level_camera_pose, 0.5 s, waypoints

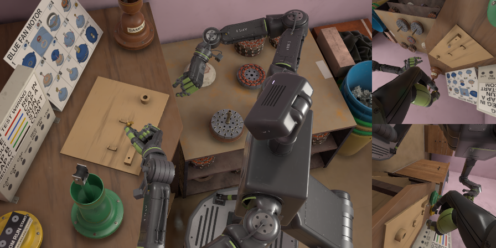R 4 1315 916, -81 53 -24, 29 0 -96, 14, tips 15 27 125, 15 67 126, 6 44 75, -10 40 66, -22 39 60. L -136 1133 641, -72 4 69, -50 -72 -48, 0, tips 15 -38 124, 16 -53 125, 6 -45 64, -10 -41 58, -22 -41 52. Base. Camera 1433, 2 86 51, 100 -3 0
R501829479419553476529500404014t500500500i500500500m500500500r500500500l500500500 L466783410428504569450428452000t500500500i500500500m500500500r500500500l500500500 B500500500

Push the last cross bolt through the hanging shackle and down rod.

Lt501493498i501507498l501501500 B500500662
